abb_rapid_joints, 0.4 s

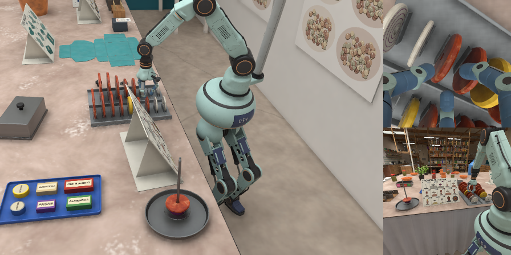R joints 120 35 108 12 42 -19, -267 -419 111, 0 0 -100, -34 -94 -1, 33, tips 0 -25 147, 21 13 147, -21 12 146. Torso joints 237. Base. Camera 1196 -1258 1060, -65 51 -56, 58 81 6
MoveAbsJ [119.9,35.4,107.9,12.2,42.4,-19.5], vmax, fine, tool0;
g_MoveTo 33.3;
Set_thumb [0.0,-24.8,146.9];
Set_index [21.2,12.5,147.0];
Set_middle [-21.3,12.0,146.5];
Set_torso [237.1];
Set_base [0.0,0.0,0.0];

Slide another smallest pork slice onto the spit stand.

MoveAbsJ [119.6,37.2,108.1,12.6,40.3,-19.4], vmax, fine, tool0;
g_MoveTo 32.7;
Set_thumb [0.0,-24.7,146.9];
Set_index [20.9,12.5,146.6];
Set_middle [-20.6,12.0,146.3];
